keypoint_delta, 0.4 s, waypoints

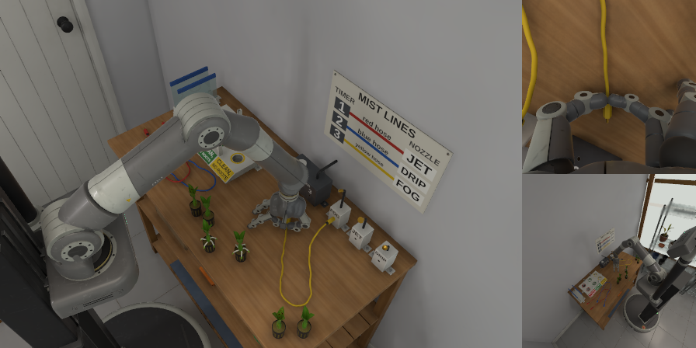R 86 1250 817, 0 100 0, -97 0 26, 0, tips 0 -14 157, 30 115 164, 0 8 160, -30 114 165. Camera 1258, 0 77 64, 100 0 0

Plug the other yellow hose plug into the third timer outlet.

Rt500507495i500489508m500486492r500489507
